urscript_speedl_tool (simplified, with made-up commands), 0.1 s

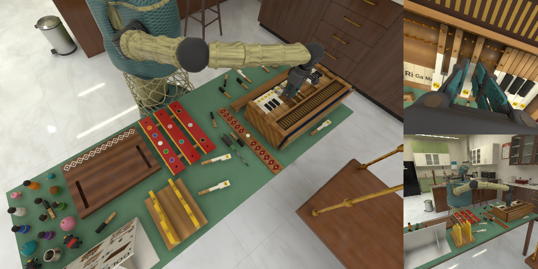R 431 759 663, -1 100 0, -81 0 -59, 19. Base. Camera 890, -1 87 49, 100 1 0

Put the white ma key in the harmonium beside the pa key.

speedl(in_tool([-0.039, -0.022, -0.139, 0.00, 0.00, 0.00]), a=5)
rq_move(212)
set_base([0.000, 0.000, 0.00])
